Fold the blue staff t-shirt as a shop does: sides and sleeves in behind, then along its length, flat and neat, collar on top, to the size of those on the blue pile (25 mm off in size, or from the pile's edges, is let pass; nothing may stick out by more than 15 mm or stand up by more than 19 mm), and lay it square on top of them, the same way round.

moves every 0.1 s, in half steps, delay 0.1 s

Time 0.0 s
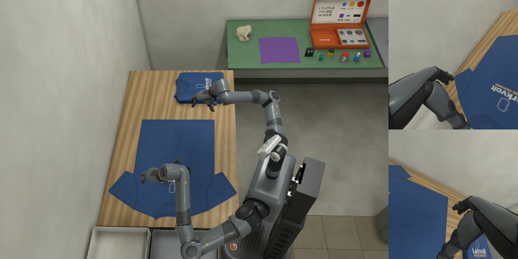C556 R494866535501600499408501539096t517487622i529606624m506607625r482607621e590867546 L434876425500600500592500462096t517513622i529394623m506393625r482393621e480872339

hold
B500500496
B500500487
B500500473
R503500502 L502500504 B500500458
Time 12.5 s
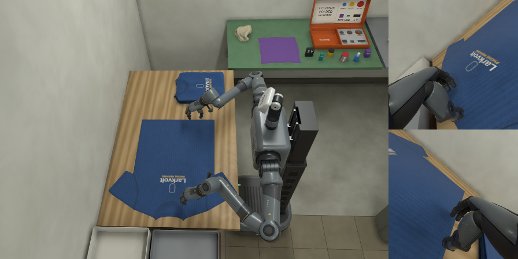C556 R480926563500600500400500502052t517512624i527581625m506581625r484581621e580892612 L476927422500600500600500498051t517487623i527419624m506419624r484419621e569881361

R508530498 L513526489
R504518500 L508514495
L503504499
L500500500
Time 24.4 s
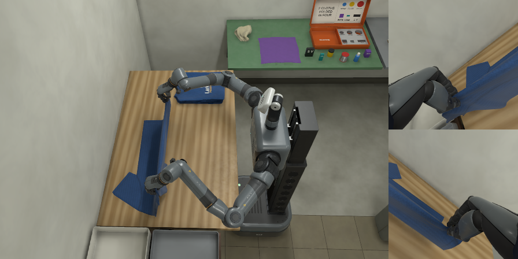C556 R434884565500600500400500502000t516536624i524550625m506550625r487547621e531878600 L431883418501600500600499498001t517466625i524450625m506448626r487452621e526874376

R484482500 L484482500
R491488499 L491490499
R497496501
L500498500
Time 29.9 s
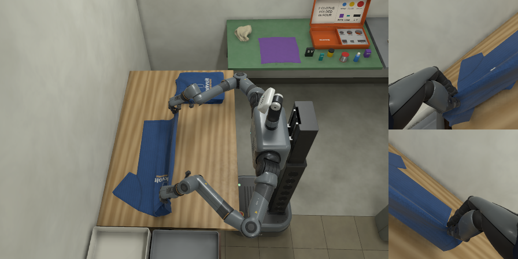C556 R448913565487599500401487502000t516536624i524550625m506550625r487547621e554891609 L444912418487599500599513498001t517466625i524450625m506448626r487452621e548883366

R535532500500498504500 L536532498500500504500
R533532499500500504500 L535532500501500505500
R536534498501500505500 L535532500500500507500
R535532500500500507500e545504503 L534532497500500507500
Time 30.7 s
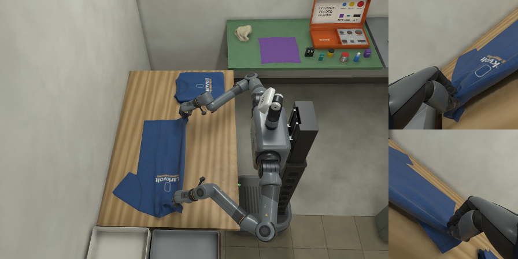C556 R463927565478597501403478502000t516536624i524550625m506550625r487547621e574895611 L459926418478598500598522498001t517466625i524450625m506448626r487452621e566885363

R531528500500500507500 L532528498501500505500
R531526500 L529526499501500505500
R529524499500500504500 L529524499499500506500
R528522500501500505500 L529522499500500504500
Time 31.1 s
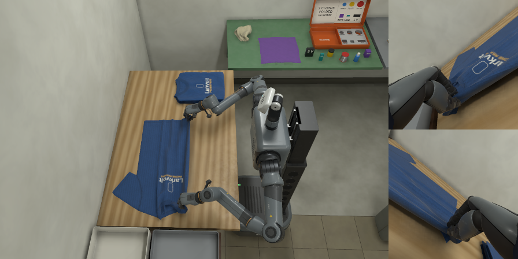C556 R470933564474597501403474502000t516536624i524550625m506550625r487547621e583898609 L466932417474596501596526498001t517466625i524450625m506448626r487452621e574888363

R528520500501500505500 L526518499501500505500
R526516499500500504500 L526516499501500505500
R523514500500500504500 L526516499500500504500
R523512500500500504500 L522512499
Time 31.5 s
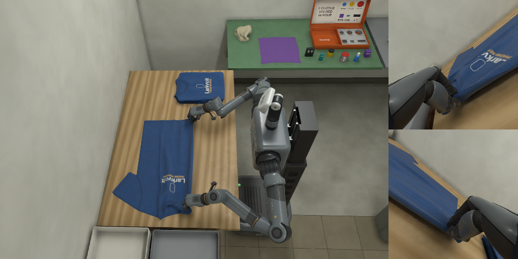C556 R475937564470595501405470502000t516536624i524550625m506550625r487547621e591901607 L472936417470595501595530498001t517466625i524450625m506448626r487452621e582892364

R521510501 L521510501501500503500
R521510501501500503500 L522508499501500503500
R519510500501500503500 L520508498501500503500
R519508500 L517508499
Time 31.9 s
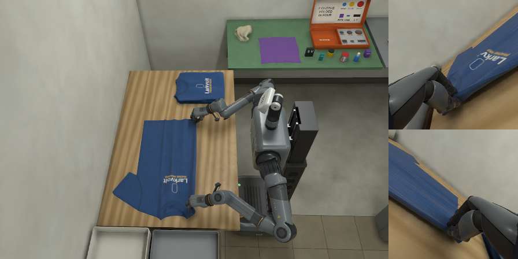C556 R480939564468595501405468502000t516537624i524550625m506550625r487547621e598902604 L476938417468595501595532498001t517466625i524450625m506448626r487452621e589894366

R516506500499500502500 L516508500499500502500
R516506500 L514506499
R514504499501500503500 L514504499499500502500
R512502500 L513502498501500503500e517496503
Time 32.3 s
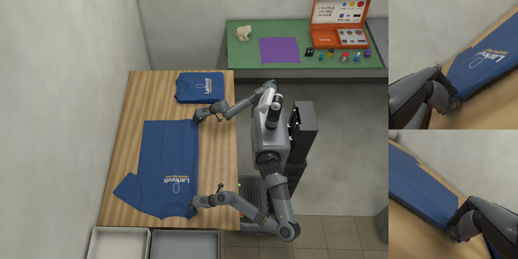C556 R483940564467594500406467502000t516537624i524550625m506550625r487547621e603903602 L480940417467594500594533498001t517466625i524450625m506448626r487452621e594895367

R509502501 L510502499
hold
hold
hold
hold
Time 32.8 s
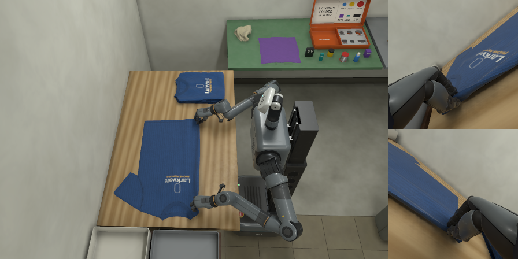C556 R485941564466594501406466502000t516537624i524550625m506550625r487547621e606903601 L481940417466594501594534498001t517466625i524450625m506448626r487452621e596894368

R500500500 L500500500
hold
Rt505530487i499484493m500491495r500502500 Lt504469487i499517492m500509495r500499500
R503498499t503513495i500499499m500504499r499508501 L503498499t502486494i500501498m500496498r499488502
R504498500t501489500i502520502m500524502r498526502 L504498500t500509499i502481501m500484500r498478502
R506498501t501475500i502526501m500531501r497529501 L504498500t500522500i502475501m500474500r497468501
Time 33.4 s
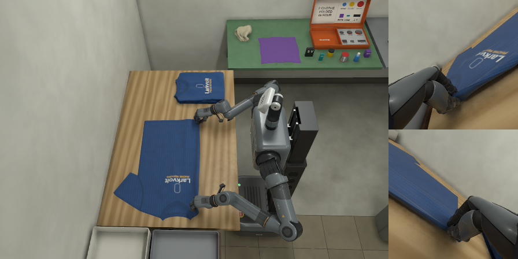C556 R485940564466594501406466502000t516538624i524553625m506553625r487552621e606903601 L482940417466594501594534498002t517464624i524447625m506445625r487446622e596894368

R505498499t501470500i502526499m500525499r498520499 L505498499t500527500i503473499m500478499r498478499
R505496499t500482499i501515498m500511497 L505496499t500517500m500487499
R504496500t500495499i501507498m500503498r499506499 L504496500t500506500i501493499m500494499r500497498
R504496500 L504498500
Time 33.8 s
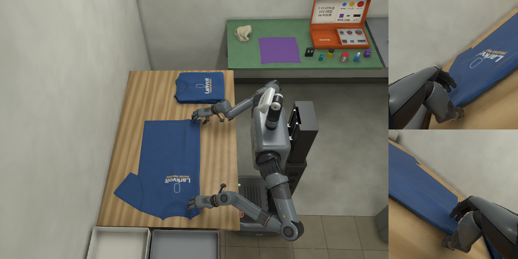C556 R486940564466594501406466502052t517512623i526579625m506581625r485577621e607902601 L483939417466594501594534498051t517488623i527420624m506421624r484420622e597893368

R504498500i500501500 L504498500t500499500
R505498499 L504496500r500499500
R505498499 L504496500
R504496500 L506498501
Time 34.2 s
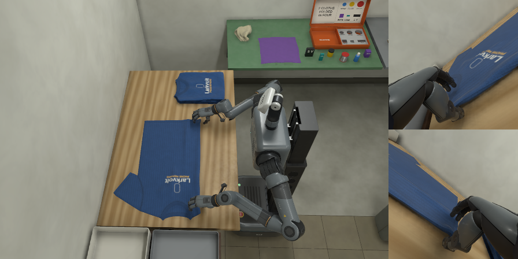C556 R487939564466594501406466502052t517513623i527581625m506581624r484581621e608902601 L484939417466594501594534498052t517487624i527419625m506419624r484419621e598893368

R504496500 L507498500
R504498500 L505498499
R504498500 L504496500
R505498499 L504496500
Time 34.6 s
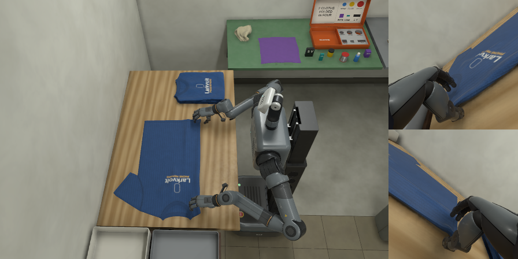C556 R488939564466594501406466502052t517513623i527581625m506581624r484581621e609901601 L485938417466594501594534498052t517487624i527419625m506419624r484419621e600892368

R505498499
hold
hold
hold
R497484501e488476521 L500484500e492476490
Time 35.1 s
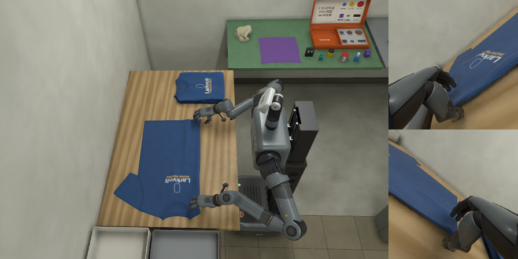C556 R489939564466594501406466502052t517513623i527581625m506581624r484581621e610900600 L485938417466594501594534498052t517487624i527419625m506419624r484419621e600892368

R496468500499500497500e462414559 L499468497499500497500e462408463
R491464499500500496500e433350581 L497462498499498495500e428342450
R486464496500500496500e422330565 L491464504499500495500e420334471
R481468493499498495500e428368534 L485468510501502494500e435376492
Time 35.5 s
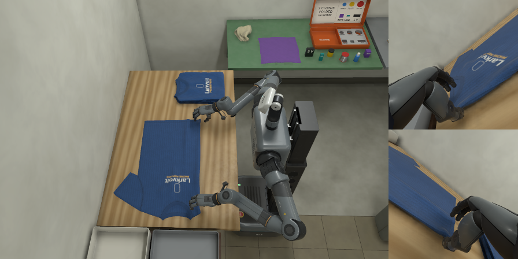C556 R488933564467595501406467502052t517513623i527581625m506581624r484581621e603883611 L485932416467595500595533498052t517487624i527419625m506419624r484419621e593874362

R476470493498498492500 L480472509502500492500e451426501
R467472497499500490500 L469472505501500491500e457460502
R457474498501500491500 L459472503498500492500e454472503
R444476499501500491500 L446474500498500492500
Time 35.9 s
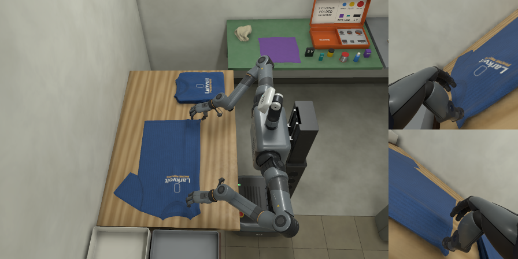C556 R483926563473596500404473502052t517513623i527581625m506581624r484581621e589862616 L481926418473596501596527498052t517487624i527419625m506419624r484419621e581855361

R438478502500500488500 L437478500499500490500
R432478504502500489500e404366454 L430480500500500488500
R430482505501500491500e405370434 L426482500499500490500
R430490500499500490500e412406429 L426486500499500490500
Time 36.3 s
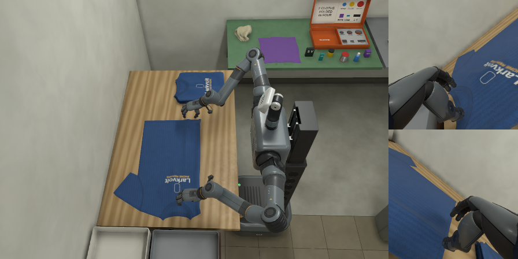C556 R470921564480598501402480502052t517513623i527581625m506581624r484581621e570840611 L468921418480598501598520498052t517487624i527419625m506419624r484419621e566843365

R429492502499500490500e424440436 L428492499499500490500
R432500501501500491500e431468447 L432498501500500493500
R434504500501500491500e437488458 L436502501500500493500e438474549
R436508501500500493500e443502463 L436508501500498493500
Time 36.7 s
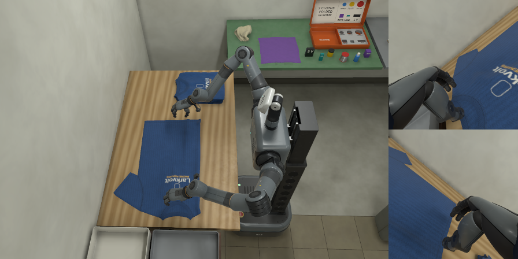C556 R455920564487599500401487502052t517513623i527581625m506581624r484581621e553825596 L452919418488599500599512498052t517487624i527419625m506419624r484419621e550830376

R438512502501500494500e445510467 L436512501499498495500
R439516501501500494500e450520475 L439516501499500495500e444498550
R440518499500500496500e456540492 L441518502499502495500e451520531
R448518501500500496500e467554508 L447520503500500496500e461544507
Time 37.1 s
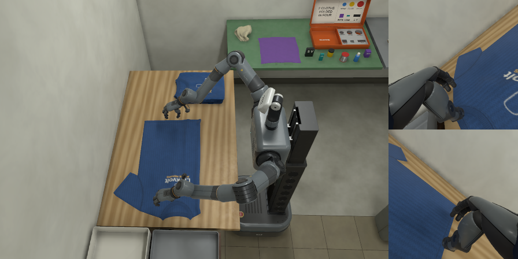C556 R441922564493600500400493502052t517513623i527581625m506581624r484581621e540826588 L438922418493600500600507498052t517487624i527419625m506419624r484419621e537827388

R470510503499500497500e484540511 L464514502e476542493
L485506498500500500500e492522493
R502496501 L499498497500500500500e499506497
Le501500498
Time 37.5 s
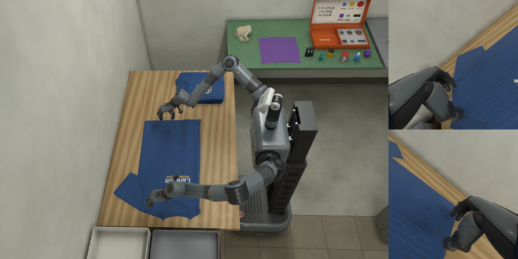C556 R434925565496600500400496502052t517513623i527581625m506581624r484581621e536834589 L430925419496600500600504498052t517487624i527419625m506419624r484419621e531834389

hold
hold
hold
R512486500 L512486500
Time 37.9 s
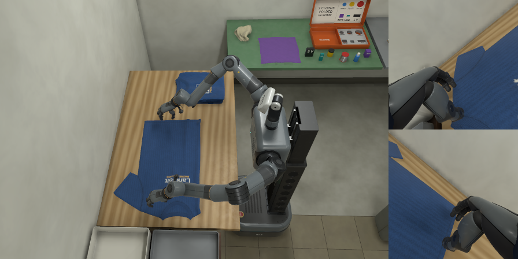C556 R434925565496600500400496502052t517513623i527581625m506581624r484581621e536834589 L430925419496600500600504498052t517487624i527419625m506419624r484419621e531834389

R524472498 L525472501
R535460500501500498500 L535460500499500497500
R539454500 L540456499
R542450500499500497500 L543450498
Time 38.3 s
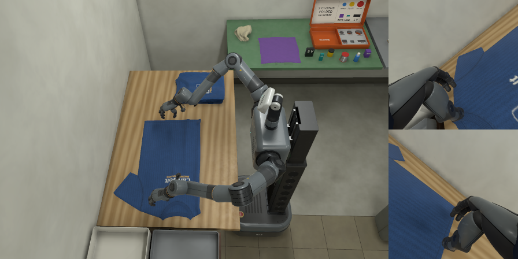C556 R438920565496600500400496502052t517513623i527581625m506581624r484581621e540831592 L435920419496600500600504498052t517487624i527419625m506419624r484419621e535831386

R543448498500500496500 L545448499499500497500
R546446497 L547448500
R545448499 L547448500499502497500
R542450500500500496500 L543450498500502496500
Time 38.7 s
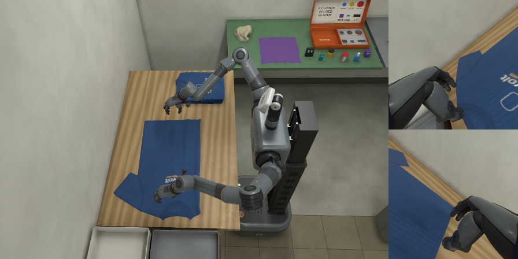C556 R447909564498600500400498502052t517513623i527581625m506581624r484581621e551828598 L444909418497600500600503498052t517487624i527419625m506419624r484419621e546829379

R539454500 L539454500
R533460499 L533462499
R526468499501500498500 L528468500499500497500
R514482499 L516480500
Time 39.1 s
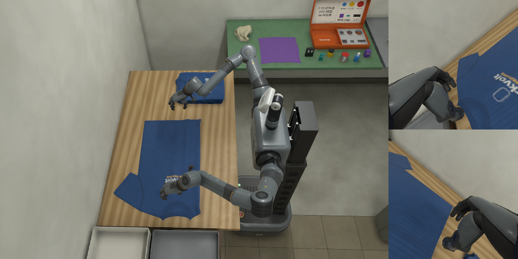C556 R456899564499600500400499502052t517513623i527581625m506581624r484581621e561830603 L453899418499600500600501498052t517487624i527419625m506419624r484419621e555831373

hold
hold
hold
hold
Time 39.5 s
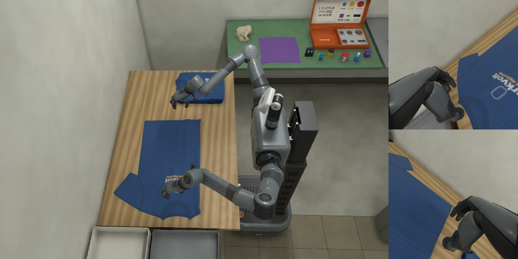C556 R458896564500600500400500502052t517513623i527581625m506581624r484581621e562831604 L455896418500600500600500498052t517487624i527419625m506419624r484419621e557831372

hold
hold
L501500498
hold
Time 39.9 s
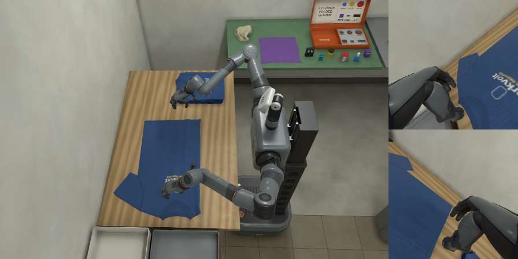C556 R458896564500600500400500502052t517513623i527581625m506581624r484581621e562831604 L455896418500600500600500498052t517487624i527419625m506419624r484419621e557831372

hold
hold
L498498499
L498494492499498502500
L496488476498494503500
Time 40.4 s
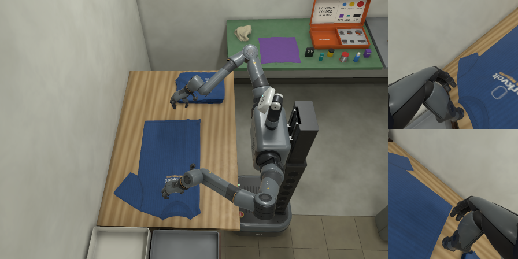C556 R458897564500600500400500502052t517513623i527581625m506581624r484581621e562831604 L455896418500600500600500498052t517487624i527419625m506419624r484419621e557831372

L494482459499492506500
L492476444499490506500
L491472429498486508500
L492472420498484508500
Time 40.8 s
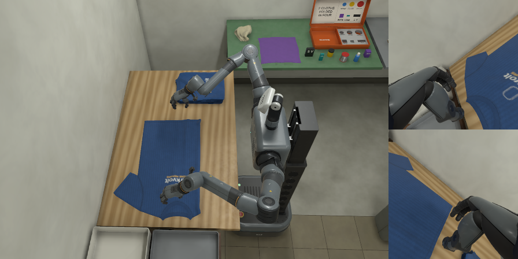C556 R458897564500600500400500502052t517513623i527581625m506581624r484581621e562831604 L453892408496600498600504505052t517487624i527419625m506419624r484419621e561834369

L495474415499482509500
L497478412499482509500
L497488415500484507500e523552477
L497498424504484505500e512566477
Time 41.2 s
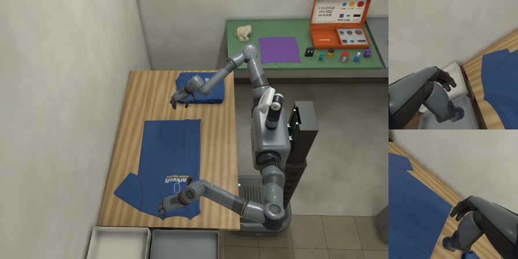C556 R458897564500600500400500502052t517513623i527581625m506581624r484581621e562831604 L452887389490599497598511518052t517487624i527419625m506419624r484419621e567842365

L492510435507486504500e501578479
L488526453507490500500e490580485
L484534476507494497500e477580491
Re501504503 L475536499507500497500e463576499
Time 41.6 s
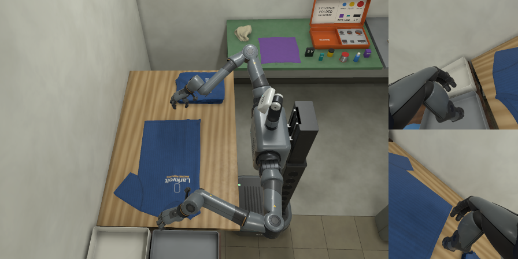C556 R458896564500600500400500502052t517513623i527581625m506581624r484581621e562831604 L451890377489599501596511527052t517487624i527419625m506419624r484419621e568857361

L469542521508504495500e452572506
L463540543506508494500e443564513
L459536561503512495500e434560521
L457530577500516496500e431550526
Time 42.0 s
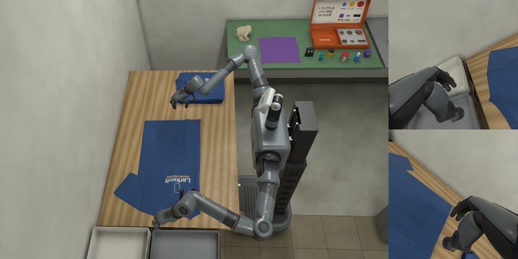C556 R458896564500600500400500502052t517513623i527581625m506581624r484581621e562832605 L444899383493600506597505523052t517487624i527419625m506419624r484419621e558873362

L459522585499518495500e430538531
L463512590496518495500e431528533
L468508588495518497500
L475504581494516499500
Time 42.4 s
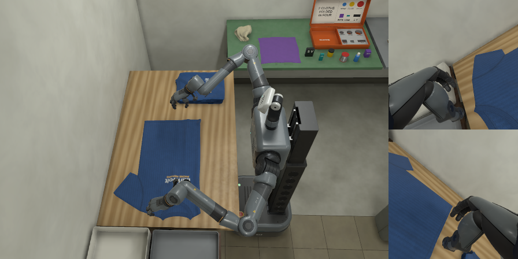C556 R458897564500600500400500502052t517513623i527581625m506581624r484581621e562831605 L435904402498600505599501510052t517487624i527419625m506419624r484419621e543882368

L480498569494514499500
R501498498 L484496558496512500500
L490498543496510500500
L494498526
